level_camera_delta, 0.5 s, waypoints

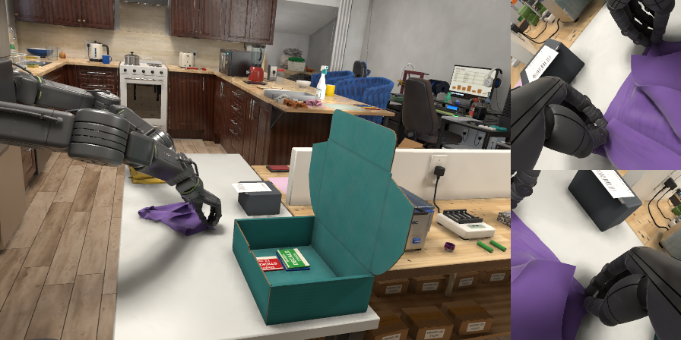R -97 496 997, 1 100 1, 83 -2 56, 0, tips 14 38 102, 18 51 105, 3 48 104, -11 45 102, -23 47 92. L -167 487 1119, 3 100 0, -100 3 -2, 0, tips 14 -36 102, 18 -47 105, 3 -46 104, -11 -43 102, -23 -44 92. Base. Camera 1302, 3 31 95, 100 -9 0

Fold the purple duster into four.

R501476500500500500500t501513494i499489496m500496498r500499500l500500500 L499471519500500500500t501485493i499510496m500504498l500500500 B500500500
